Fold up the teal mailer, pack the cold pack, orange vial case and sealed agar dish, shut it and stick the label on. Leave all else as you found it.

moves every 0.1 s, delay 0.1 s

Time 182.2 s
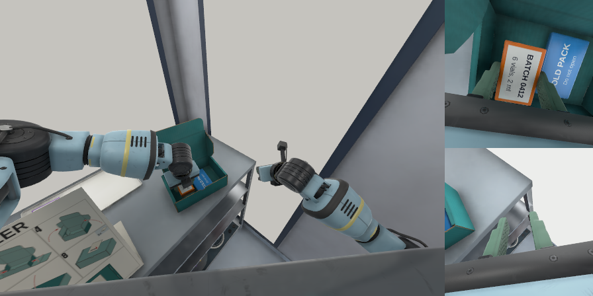C542 R538623356485571569598500521032e604609274 L458639346485597521583500556054e406552302 E495542

L500519500
L501513500
L500510499
L499505500
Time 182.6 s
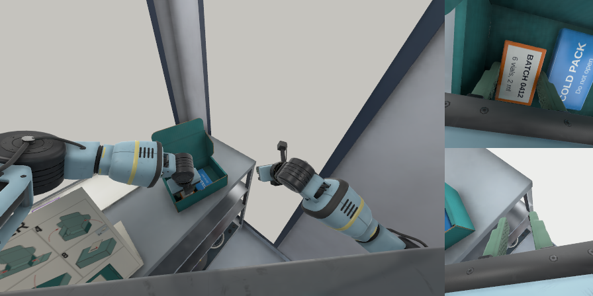C542 R538623356485571569598500521032e604608274 L458647346485597521583500556054e408556303 E495542

L500502500
hold
hold
L500501500500500500512
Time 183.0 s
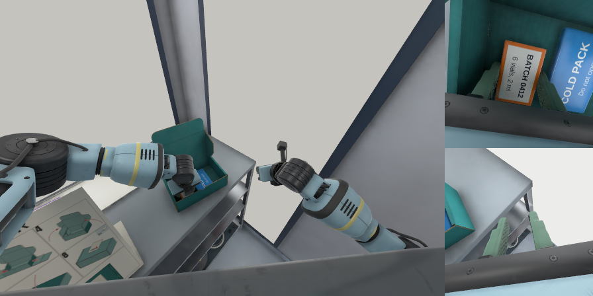C542 R538623356485571569598500521032e604609274 L458648346485597521583500556054e408556303 E495542

hold
hold
hold
L500493500
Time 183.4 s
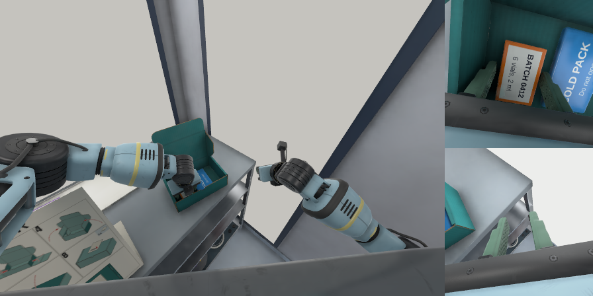C542 R538623356485571569598500521032e604609274 L458648346485597521583501556066e408556303 E495542

L500480500
L500465500
L501455498e491471498
L504454491e492469497
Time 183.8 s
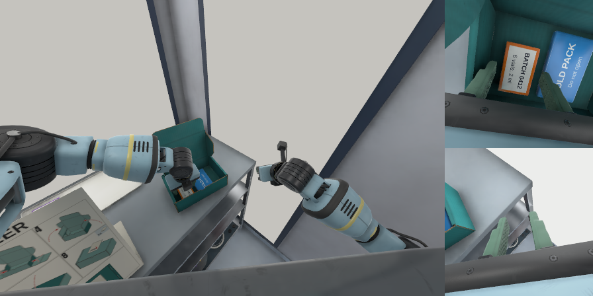C542 R538623356485571569598500521032e604608274 L459631345485597522583500556066e405548302 E495542

L506459482e492473496
L498469474500498500500e486479492
L481482468500496500500e474486486
L467489468500495500500e465490480
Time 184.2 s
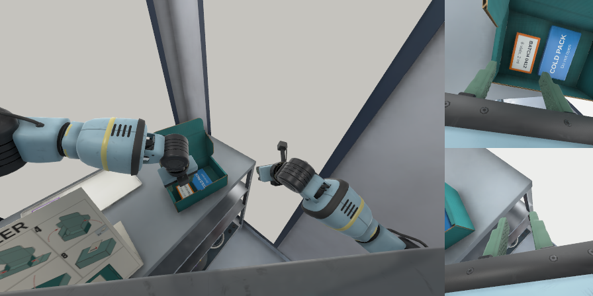C542 R538623356485571569598500521032e604608274 L454620333485596522581500559066e398538298 E495542

L458493472499493500500e461493476
L454494477499492500500e460494472
L453494482500492500500e461496469
L453495492500490500500e466498470
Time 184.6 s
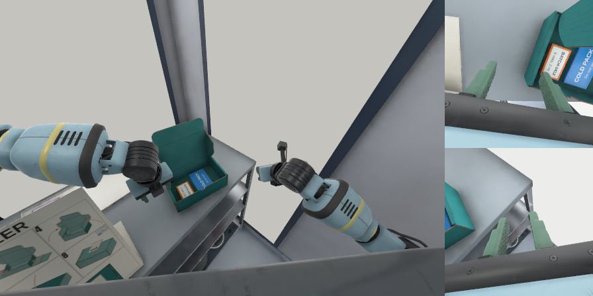C542 R538623356485571569598500521032e604609274 L437617324483597520575499567066e381536286 E495542

L455497504499487500500e476500476
L457499517499484501500
L460500527500483501500
L462501532500483500500
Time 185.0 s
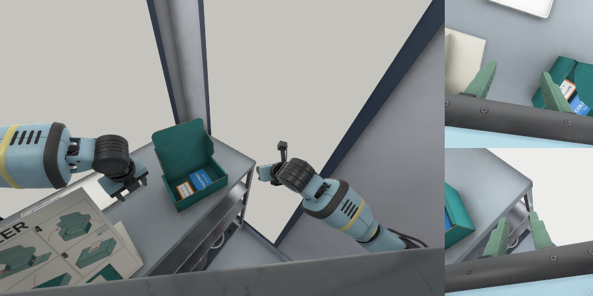C542 R538623356485571569598500521032e604608274 L418617330479597515558500581066e373537278 E495542

L462501534500482500500
L463501534500482501500
L463501532500483501500e507502508
L463501527501482500500e506501506
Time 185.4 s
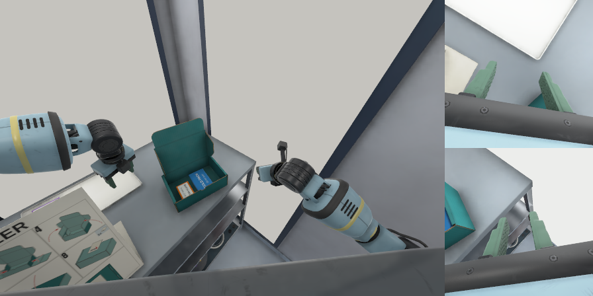C542 R538623356485571569598500521032e604609274 L400617346476597507531500595066e374538280 E495542

L464501518501482500500
L467502507500482501500
L471502497500482501500
L474501490501482500500
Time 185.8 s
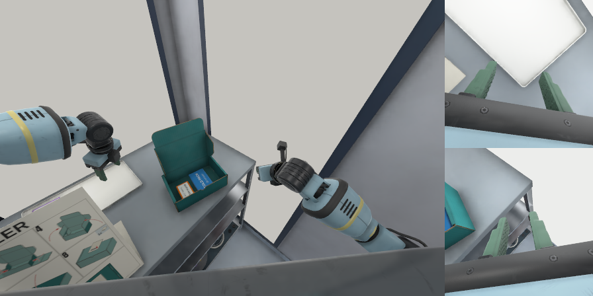C542 R538623356485571569598500521032e604609274 L387618348474597501507500600066e374540280 E495542

L475501486501483500500
L474502483500482500500
L474502481500482500500e489499487
L475502480500482500500
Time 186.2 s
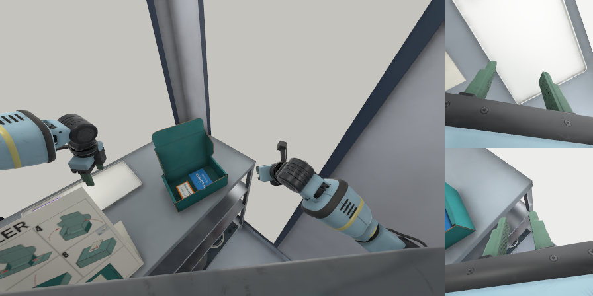C542 R538623356485571569598500521032e604609274 L376618341475597495480500598066e369541274 E495542

L476501479500482500500
L474502475500483500500
L470505470500483500500
L468506464500483500500
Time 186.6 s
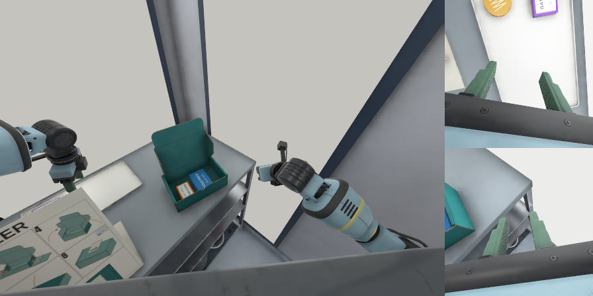C542 R538623356485571569598500521032e604608274 L365620330477597489455500589066e363542265 E495542

L468507461500483501500
L469508462500484501500
L472510464499485500500e489504471
L477514469499488500500e492506476
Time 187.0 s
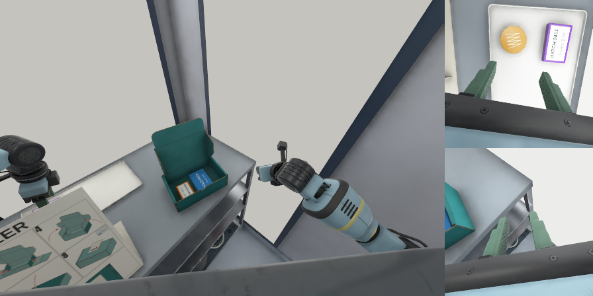C542 R538623356485571569598500521032e604608274 L352623313480597483434500576066e357544251 E495542

L483518478500494500500e494510482
L489517487
hold
hold
